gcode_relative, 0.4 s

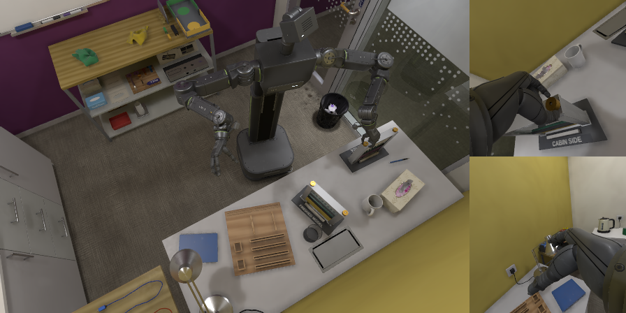R 562 -402 1296, 80 28 -53, 47 -84 26, 81, tips 13 -10 103, 18 89 104, 3 90 105, -11 90 102, -24 88 86. L 468 376 988, 0 0 -100, -88 -47 1, 19, tips 13 -17 104, 13 -61 105, 6 -36 61, -8 -33 55, -18 -33 49. Base. Camera 992 -452 2291, -43 8 -90, 23 97 -2

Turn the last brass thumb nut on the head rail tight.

T1 G91 G1 X-0.3 Y0.1 Z0.2
T2 G91 G1 X0.3 Y0.6 Z0.6 A0.0 B0.0 C0.0 S12.4
T2 M100 (thumb) -0.1 -4.2 0.0
T2 M100 (index) 0.0 5.0 0.0
